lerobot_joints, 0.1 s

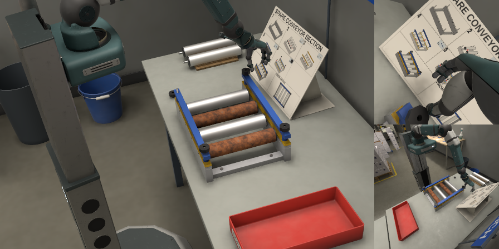R joints -7 79 74 -10 0, 702 96 143, 0 0 -100, 99 13 0, 53, tips 5 14 123, 24 83 125, 7 83 126. Torso joints 936. Base. Camera -203 -1425 1220, 28 75 -60, 89 -43 -12
{"j1.pos": -7.3, "j2.pos": 78.5, "j3.pos": 74.3, "j4.pos": -9.8, "j5.pos": -0.1, "grip.pos": 56, "thumb_x.pos": 5.2, "thumb_y.pos": 14.3, "thumb_z.pos": 123.3, "index_x.pos": 24.2, "index_y.pos": 82.7, "index_z.pos": 125.3, "middle_x.pos": 6.6, "middle_y.pos": 82.8, "middle_z.pos": 125.5, "t1.pos": 936.2, "forward.pos": 0.0, "left.pos": 0.0, "turn_left.pos": 0.0}

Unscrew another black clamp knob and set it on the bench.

{"j1.pos": -8.5, "j2.pos": 78.2, "j3.pos": 75.7, "j4.pos": -10.8, "j5.pos": 0.1, "grip.pos": 55, "thumb_x.pos": 18.2, "thumb_y.pos": 15.3, "thumb_z.pos": 124.3, "index_x.pos": 24.1, "index_y.pos": 82.5, "index_z.pos": 125.3, "middle_x.pos": 6.6, "middle_y.pos": 82.2, "middle_z.pos": 125.6, "t1.pos": 936.2, "forward.pos": 0.1, "left.pos": 0.0, "turn_left.pos": 0.1}
